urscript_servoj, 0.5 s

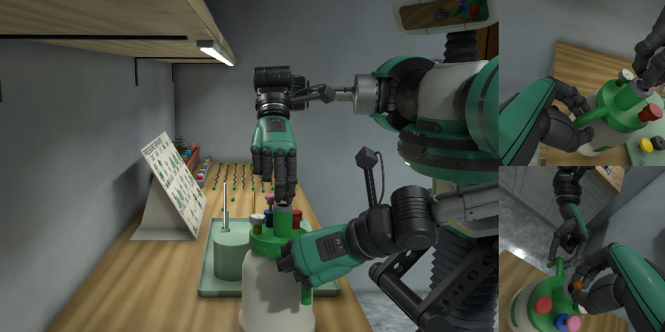R joints 94 20 -83 96 93 -60 -5, 430 117 268, 0 -1 -100, 17 99 -1, 7, tips 15 35 124, 24 59 126, 6 56 125, -10 43 56, -22 42 51. L joints 8 92 -27 124 122 -19 24, 410 195 180, -10 -81 -58, -99 -1 17, 21, tips 15 -29 124, 24 -65 126, 6 -65 126, -10 -40 66, -22 -39 59. Torso joints 284. Base. Camera 622 859 474, -17 -96 -20, -98 17 1
servoj([1.6404, 0.3543, -1.4445, 1.6746, 1.6280, -1.0554, -0.0942]) # right
rq_move(235) # right
set_thumb([0.015, 0.035, 0.124]) # right
set_index([0.024, 0.059, 0.126]) # right
set_middle([0.006, 0.056, 0.125]) # right
set_ring([-0.010, 0.043, 0.056]) # right
set_little([-0.022, 0.042, 0.051]) # right
servoj([0.1311, 1.6133, -0.4735, 2.1625, 2.1215, -0.3285, 0.4187]) # left
rq_move(199) # left
set_thumb([0.015, -0.029, 0.124]) # left
set_index([0.024, -0.065, 0.126]) # left
set_middle([0.006, -0.065, 0.126]) # left
set_ring([-0.010, -0.040, 0.066]) # left
set_little([-0.022, -0.039, 0.059]) # left
set_torso([0.284])
set_base([0.000, 0.000, 0.0000])

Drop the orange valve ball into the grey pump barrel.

servoj([1.6304, 0.3633, -1.4489, 1.6823, 1.6203, -1.0484, -0.0977]) # right
rq_move(255) # right
set_thumb([0.016, 0.045, 0.121]) # right
set_index([0.022, 0.052, 0.124]) # right
set_middle([0.006, 0.054, 0.124]) # right
servoj([0.1312, 1.6135, -0.4738, 2.1626, 2.1226, -0.3282, 0.4176]) # left
rq_move(201) # left
set_thumb([0.014, -0.029, 0.124]) # left
set_middle([0.005, -0.064, 0.125]) # left
set_ring([-0.010, -0.040, 0.065]) # left
set_little([-0.021, -0.039, 0.060]) # left
set_base([0.000, 0.000, 0.0002])
